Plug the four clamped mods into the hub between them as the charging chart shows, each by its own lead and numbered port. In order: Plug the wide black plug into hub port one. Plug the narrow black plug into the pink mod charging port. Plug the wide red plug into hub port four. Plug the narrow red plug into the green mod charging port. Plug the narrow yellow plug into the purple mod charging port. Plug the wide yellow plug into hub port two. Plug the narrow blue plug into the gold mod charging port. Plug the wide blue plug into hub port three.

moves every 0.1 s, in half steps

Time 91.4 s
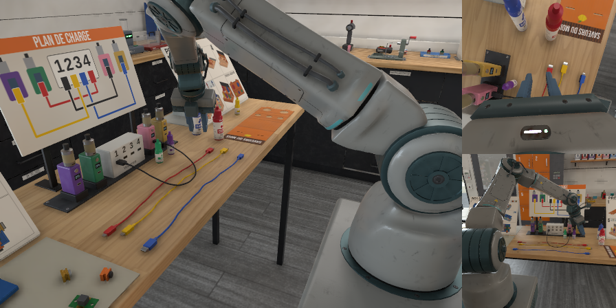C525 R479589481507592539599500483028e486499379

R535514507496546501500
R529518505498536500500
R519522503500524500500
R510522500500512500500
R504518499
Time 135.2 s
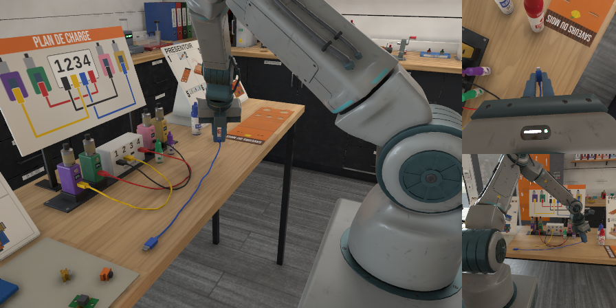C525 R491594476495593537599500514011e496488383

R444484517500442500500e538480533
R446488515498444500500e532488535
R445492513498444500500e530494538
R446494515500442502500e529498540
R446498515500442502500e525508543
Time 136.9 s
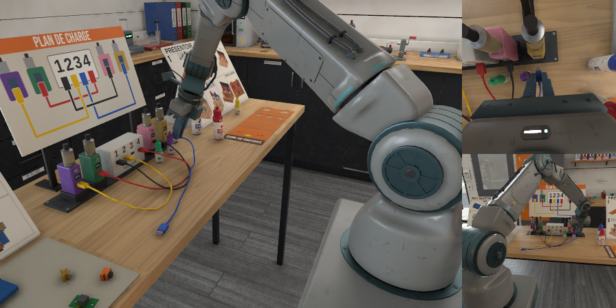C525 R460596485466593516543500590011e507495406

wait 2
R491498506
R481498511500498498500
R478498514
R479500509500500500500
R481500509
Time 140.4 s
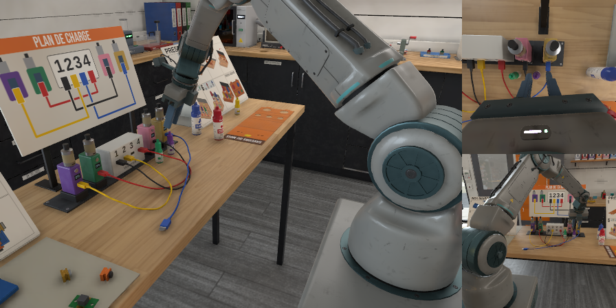C525 R457585479464593511528500596028e509488401

R509500403498450500500
R511500401498448500500
R511502401500448500500
R509504401500448498500
R509504401498448498500
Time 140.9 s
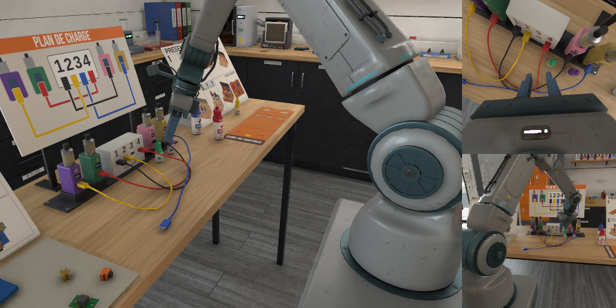C525 R460585454463593494483500599028e516478395

R511502401498450500500
R513504401498450500500e512476474
R513506401500448500500
R511508403500448498500
R513508405498450498500
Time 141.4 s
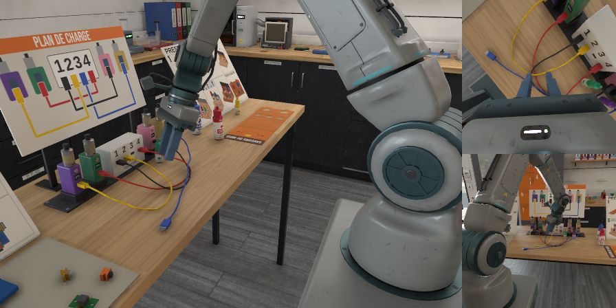C525 R462586428470593479442500581028e519472389

R513508403498450500500
R513510403498448500500
R513510403500448500500
R514510407500450500500
R514508411500452500500
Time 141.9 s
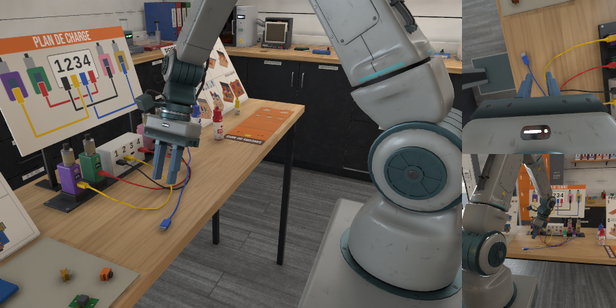C525 R466589404482593467412500548028e520469384

R512512421498458500500
R510516436498466498500
R508520458500478498500
R505522479e483506497
R501518494500496500500e486508500
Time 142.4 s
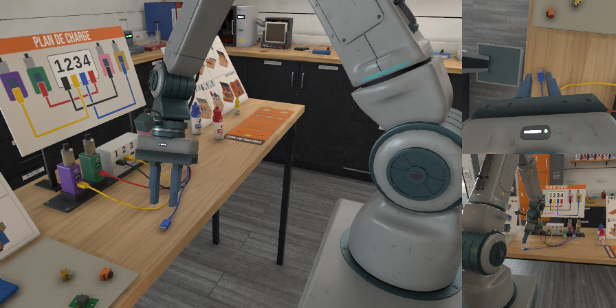C525 R468593390492593464403500523028e518469381

hold
hold
hold
hold
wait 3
R498500500
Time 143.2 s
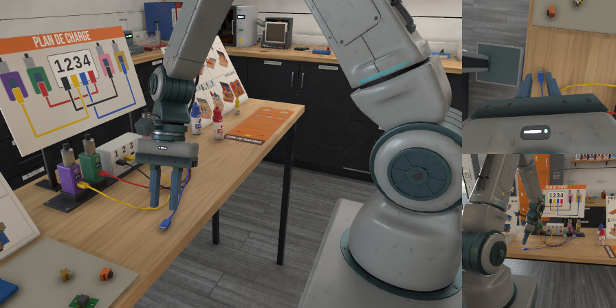C525 R468594390492593464403500523028e517469381

hold
hold
hold
R499512506
R500526510500498500500
R500544510
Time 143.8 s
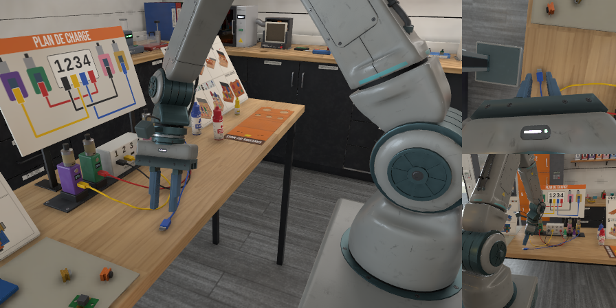C525 R468597391492593464403500522028e515471383

R501552508500498500500
R501544504
R500528502
R500512500
hold
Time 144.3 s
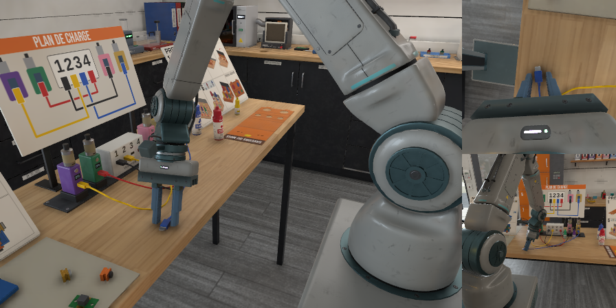C525 R468605392492593464402500522028e511476388

hold
R500502500500500500489
hold
R500504500
R502504500
hold
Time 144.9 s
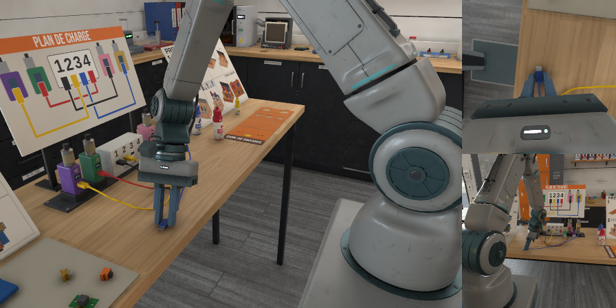C525 R467605392492593464402500521018e511476388

hold
R502504500500500500482
hold
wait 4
R500492500
R500480502500502498500
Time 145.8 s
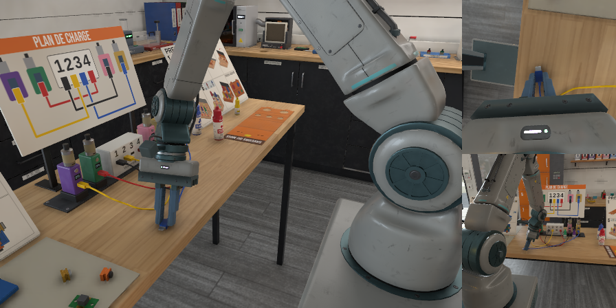C525 R468605392492593464402500521015e512476388

R496472511500512500500
R490472524500522500500
R484474541500538500500
R480478552500548500500
R477478558500554500500e508494499
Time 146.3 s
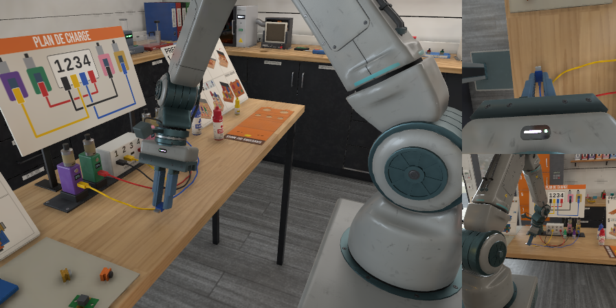C525 R465598399484593466410500544015e515473387

R476478563500556500500e503494495
R474478563500556500500
R476480563500558500500
R478482564500558500500
R478484564502558502500
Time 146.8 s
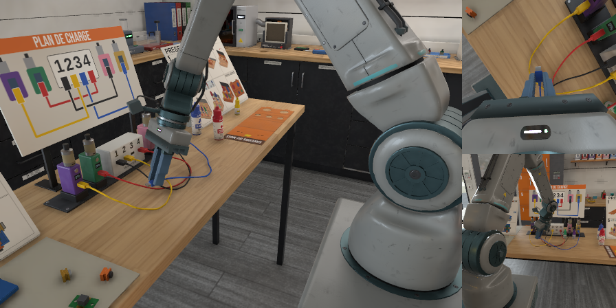C525 R458593415470593478443501582015e516472386

R478486564502556500500
R478488564500556500500
R478490564500556500500
R480490564502558500500
R480490564502558500500
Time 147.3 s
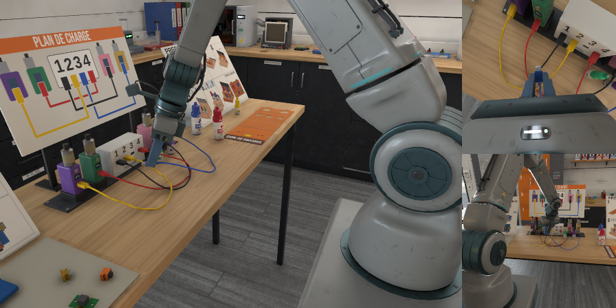C525 R453590432463593496490501600015e513474385

R480492564502556500500
R482502564500554500500e464522488
R481510560500552502500e458528490
R480522550502542502500
R478526540502530500500
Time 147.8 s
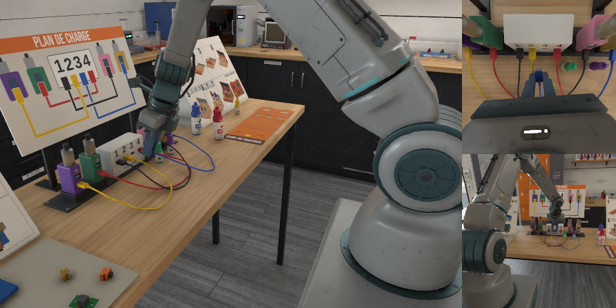C525 R448591447465593513535501594015e504480383

R480522525500516500500
R482514515
R491506506500502500500
hold
hold
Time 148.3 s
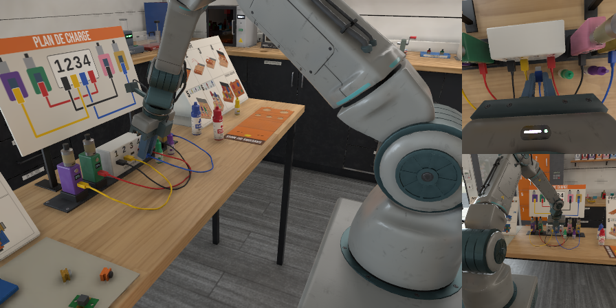C525 R444595451466593515542501591015e500484384

R500500500
hold
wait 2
R492500503
R485502506
R483502509
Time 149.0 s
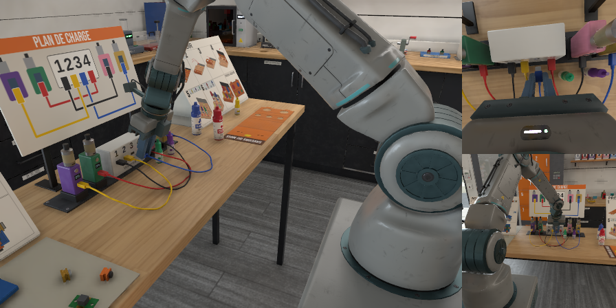C525 R443595451466593515542501591015e499485384

R483502509
R485500508
R485500506
R485500506
R481500509502500502500
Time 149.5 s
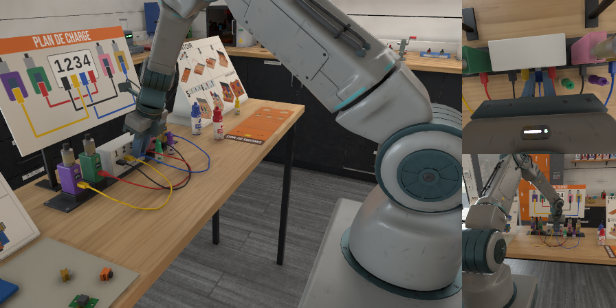C525 R440595453467593515542501591015e496488385

R478500512
R476500512
hold
hold
R491500506
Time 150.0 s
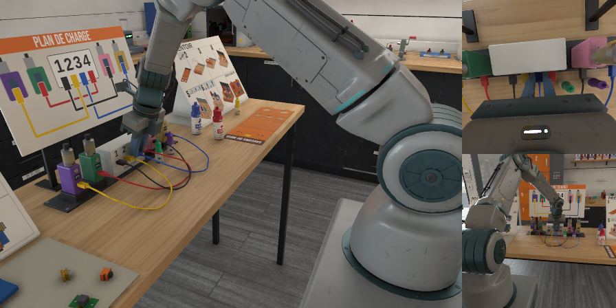C525 R438595454468593515542500591015e495490385

R498500502
R502500500
R502500500
hold
hold
hold
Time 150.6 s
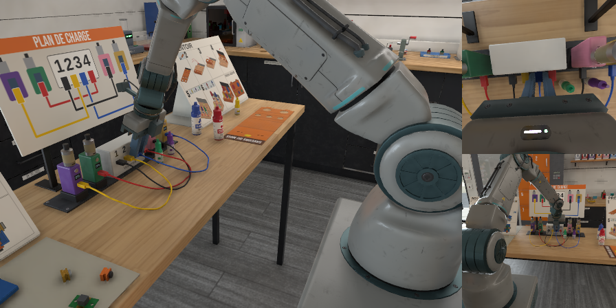C525 R438595454466593516542500591015e496488385

R502500500500500500510
R502500500500500500504
R502492498
R504480497
R511462494
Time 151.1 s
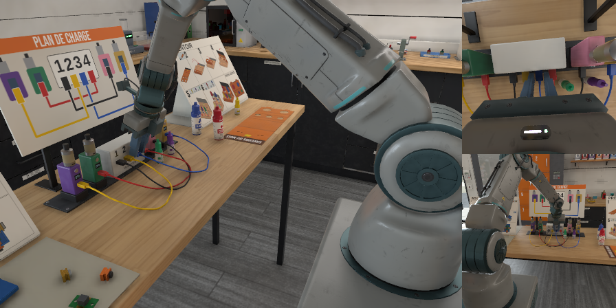C525 R439594453466593516542500591019e497487384

R523442490
R540424482
R558414473e554434457
R568418467498500500531e560434454
R562428470
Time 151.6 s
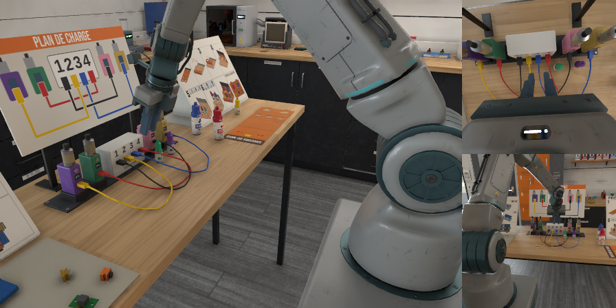C525 R450576448465592516542500591023e508473376

R547446478
R530466485
R517484493
R508494497
hold
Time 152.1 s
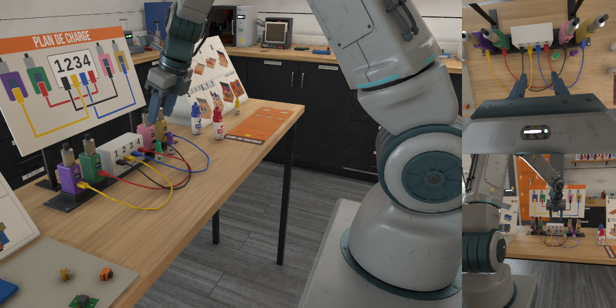C525 R458567445466593516542501591050e516467371

R500500500
hold
hold
hold
hold
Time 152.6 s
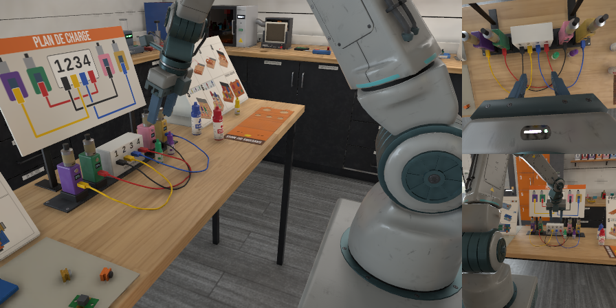C525 R457567445466593516542501591050e516467371

hold
hold
hold
hold
hold
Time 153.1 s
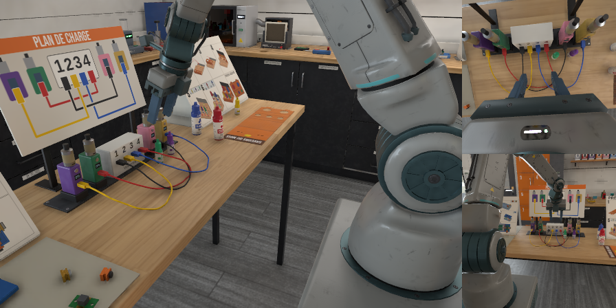C525 R457567445466593516542501591050e516467371

done
